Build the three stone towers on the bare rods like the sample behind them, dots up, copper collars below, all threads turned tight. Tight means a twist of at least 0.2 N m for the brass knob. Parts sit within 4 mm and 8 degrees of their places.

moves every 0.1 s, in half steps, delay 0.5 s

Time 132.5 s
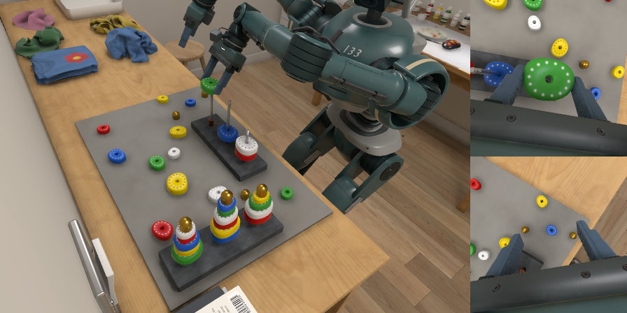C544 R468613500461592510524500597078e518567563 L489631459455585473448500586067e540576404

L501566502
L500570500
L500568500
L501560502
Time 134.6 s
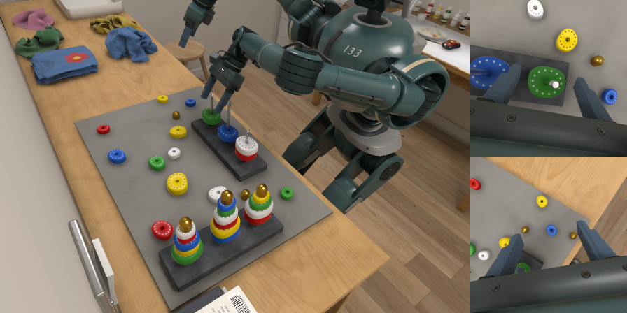C544 R468613500461592510524500597078e518567563 L489644457455586474450500587077e538584403

L467544397502520495500
L468552399502518495500
L469558403502518495500
L469562405502516495500
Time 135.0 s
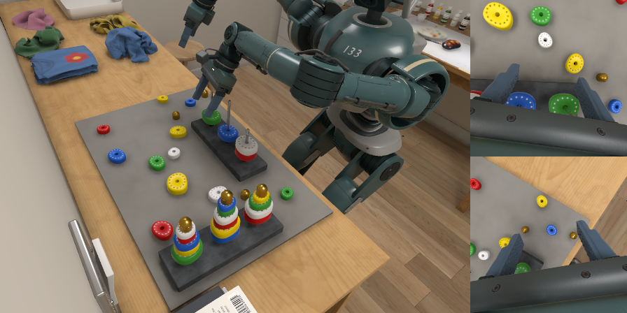C544 R468613500461592510524500597078e518567563 L482637438456588481460500592081e543580386

L474560418500514496500
L479556432501512497500
L487544455499510498500
L493530474
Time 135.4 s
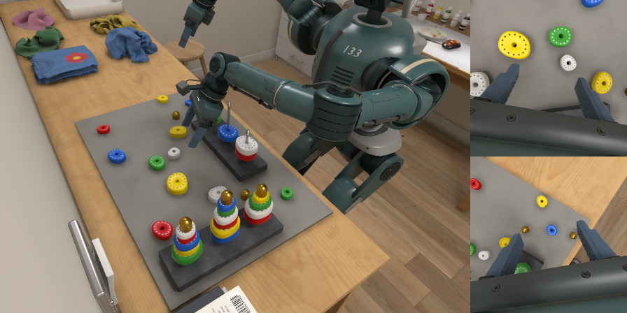C544 R468613500461592510524500597078e518566563 L475647416458590489474500597081e550587370

L497512490500502500500
hold
L500500500
hold
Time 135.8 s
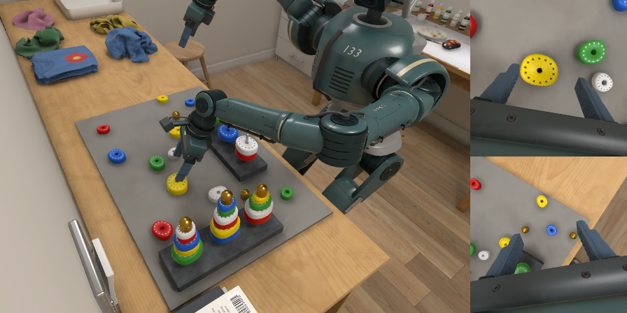C544 R468613500461592510524500597078e518566563 L470659399460591494484500599081e554596362

L500502500
L501516502
L501530502
L499540503
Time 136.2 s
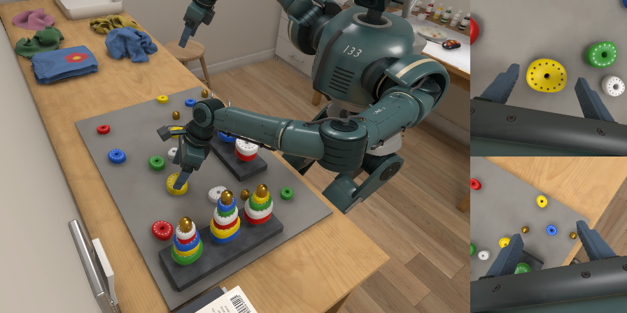C544 R468613500461592510524500597078e518566563 L469662397460591494486500599081e554598361

L498540501
L500534500
L500520500500500500460
L500508500500500500460
L500502500500500500460
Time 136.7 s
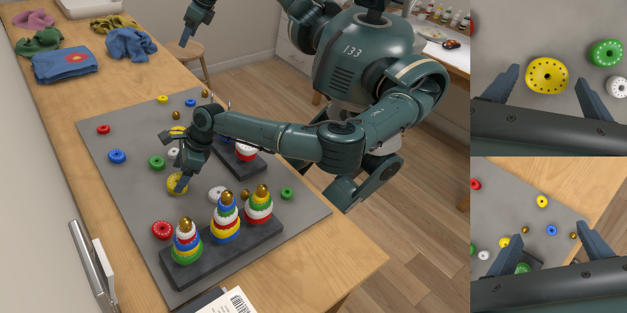C544 R468613500461592510524500597078e518566563 L469666397460591494486500599081e554600362

L500502500500500500460
L500502500500500500490
L500502500500500500490
L500498500500500500490
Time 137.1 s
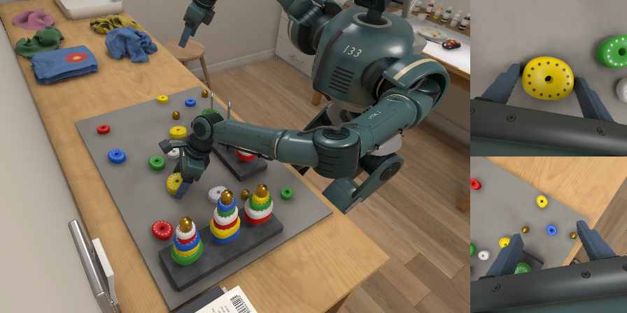C544 R468613500461592510524500597078e518566563 L469672398460591494486500599075e553603362

Re500500500 L501484502e500484500
L503462505500498500500
L511430521500492500500
L521408539500486500500
L529400557500480500500
L536404567500476500500
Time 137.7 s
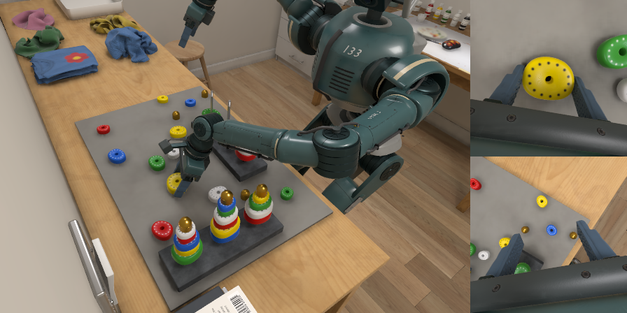C544 R468613500461592510524500597078e518566563 L469672398460591494486500599067e553604362

L539410572500476500500
L540412574500474500500
L543416579500472500500e483440552
L544420581500472500500e484440559
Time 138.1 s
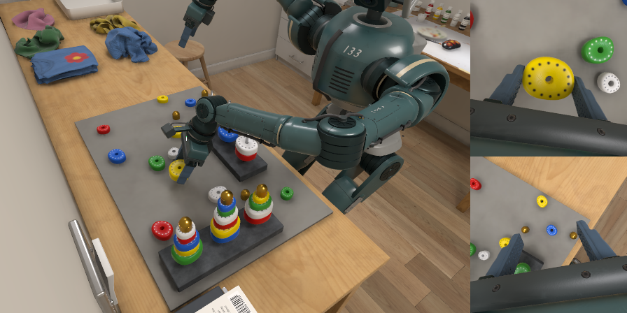C544 R468613500461592510524500597078e518566563 L472659402460591492480500598067e554596363

L541432576499474498500
L535446565499478498500
L526468548500484500500
L518488529500490500500
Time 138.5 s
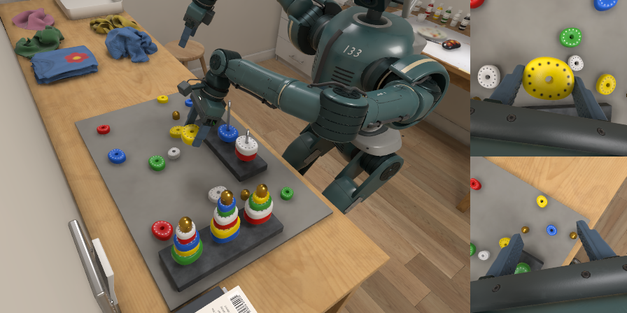C544 R468613500461592510524500597078e518566563 L480640417462591485463500593067e551584369

hold
L502500504502498499500
hold
hold
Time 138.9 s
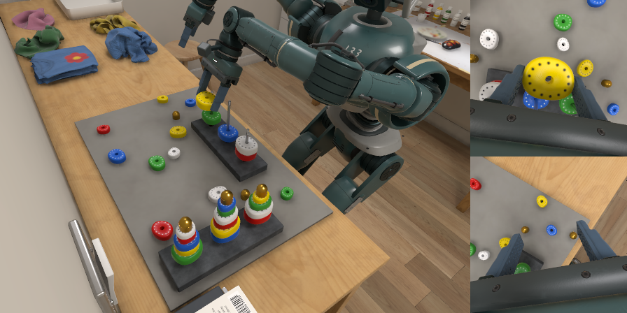C544 R468613500461592510524500597078e518566563 L489625433466591477445501584067e548573382

L514500504
L527502508
L541504510
L549506510
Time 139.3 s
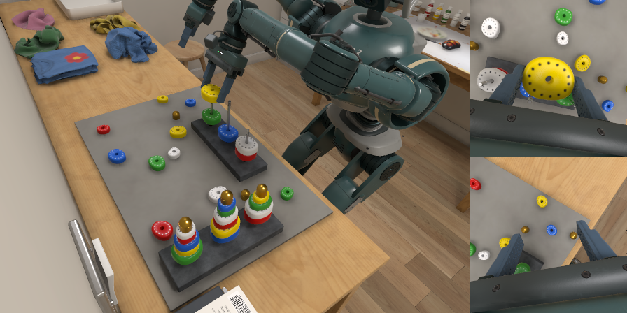C544 R468613500461592510524500597078e518566563 L491624437467591476441500581067e547572385

L541508510
L529510507
L515514503
L505520502
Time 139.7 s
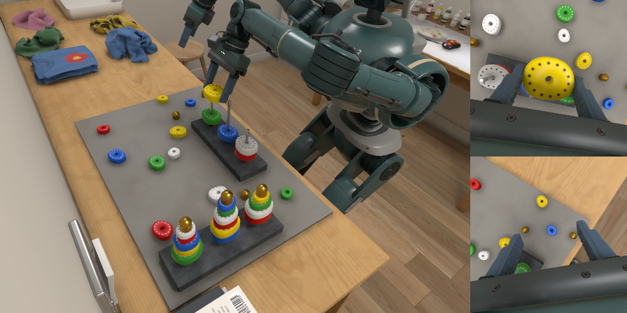C544 R468613500461592510524500597078e518566563 L494624437467592476441500581067e547571384

L501522502
L501526502
L500538500
L500552500
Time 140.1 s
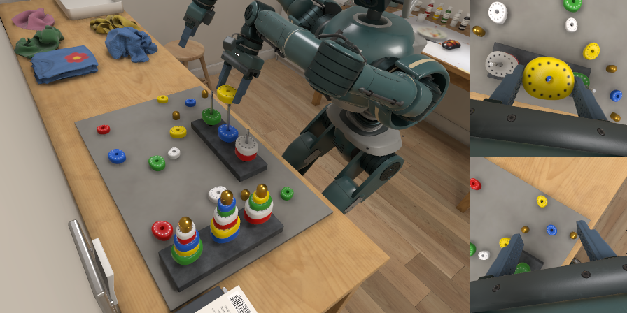C544 R468613500461592510524500597078e518566563 L502626439467591476441500581067e548571383

L500564500
L500570500
L501570502
L501562502
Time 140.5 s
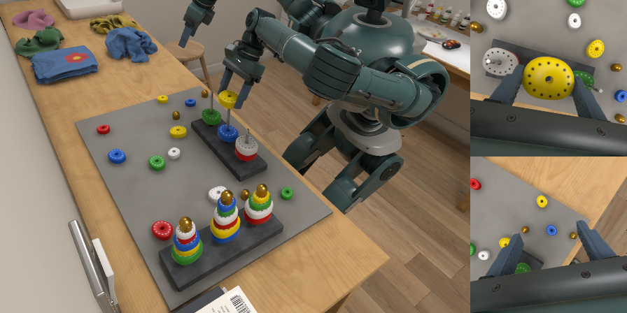C544 R468613500461592510524500597078e518566563 L503631440468592476441500581067e548573383

L500544500
L500526500501500502510
L500512500
hold
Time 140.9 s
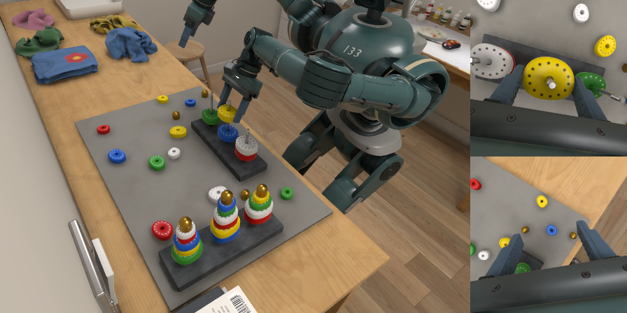C544 R468613500461592510524500597078e518566563 L503644439468592476441500581067e545579383

L500500500
hold
hold
R499504489500498500500 L500482500
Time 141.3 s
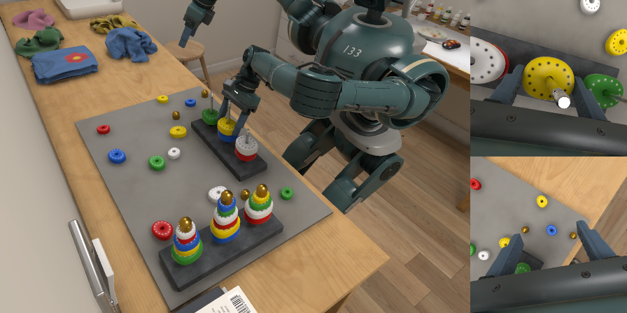C544 R468613500461592510524500597078e518566563 L503654439467591476441500581068e543585383

R497512474499492498500 L500460500e507472501
R496534450499484494500 L502426495500498500500
R493558431497480490500 L503400485499496498500
R490574419499476489500 L509390466499494498500
R490582414499474489500 L515390447500490500500
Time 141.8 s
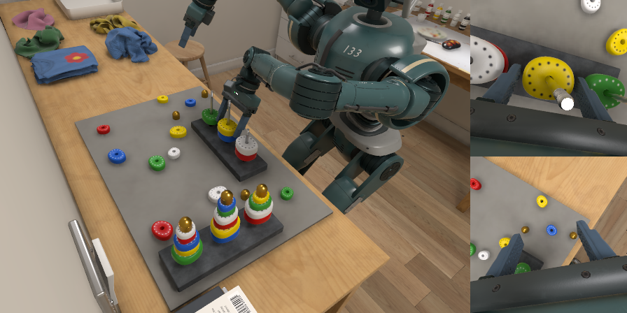C544 R468613500461592510524500597078e518566563 L503654439467591477441500581077e543585383

R492584413499474489500 L519402426500486500500
R493588415499474489481e459526429 L524418410500482500500
R491590416499474489500e462532425 L528436396497480499500
R491588421499476489500e464540424 L531450388497478499500
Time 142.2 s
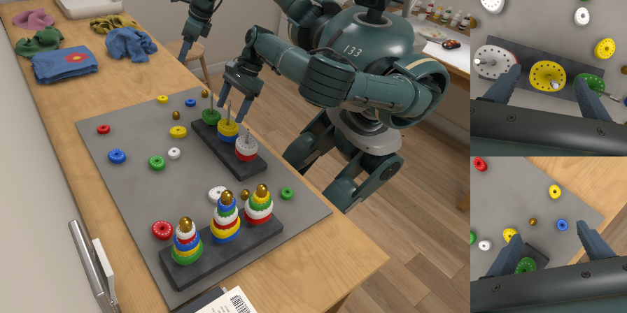C544 R467622488465594505513500599078e513566557 L503637437468592476440500580077e546577382

R493582429500478491500 L531464384500478500500
R495574439499482494500 L532476383500480500500
R496556459500488496500 L533486380499480498500
R497536477501492497500 L534494377497480499500e579520444
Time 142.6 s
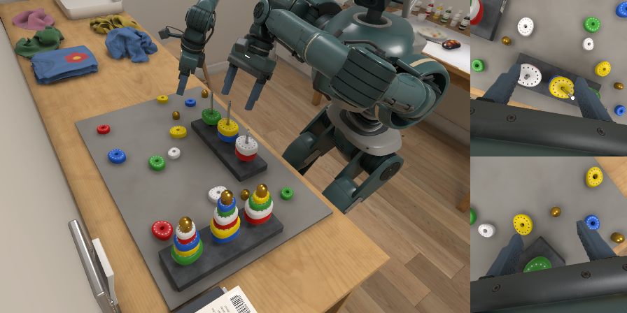C544 R465641470472596499493499600078e503571542 L508617421470591473431499573077e557568371

R497516490 L534502377498482501500e582524449
R499506498 L533510380500484500500e579534453
L530516391499488498500e570534462
L526520404499492498500
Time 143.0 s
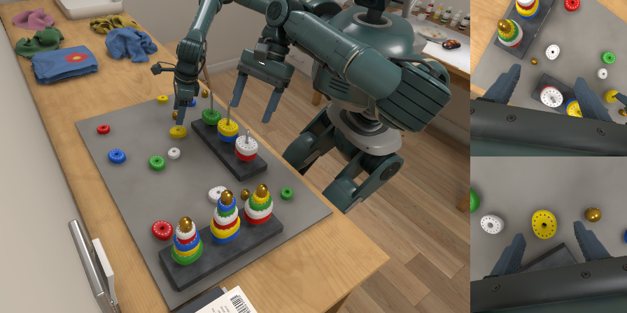C544 R463658456479598496479500598065e497580527 L515610396475592468421499561077e573568356

L519516433498496501500
R500498500 L512514459
L504506482
L500502496
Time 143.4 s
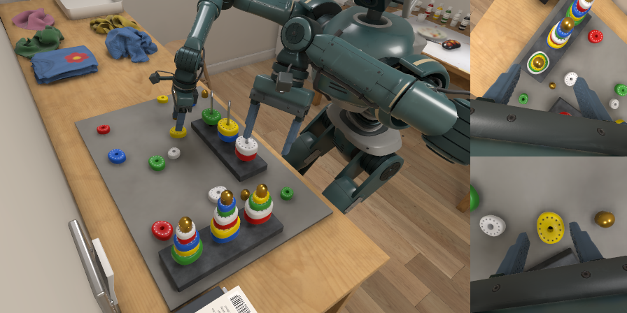C544 R463661454480598495476500597059e495583523 L522611370479592466414499551077e590574344

hold
L500500500
R500502500
R501516502
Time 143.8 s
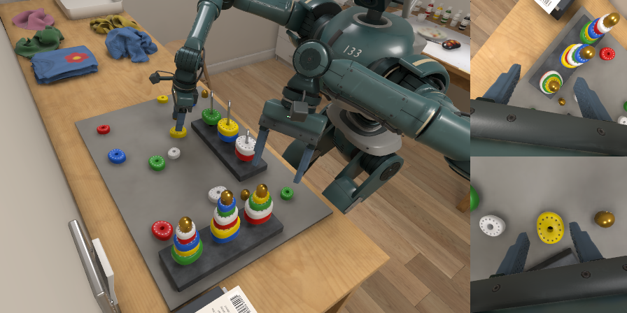C544 R463661454480598495476500597059e495583523 L526614357480591465413500549077e600580340

R501532502
R503542501
R502542499
R500532500
R500520500498500501460
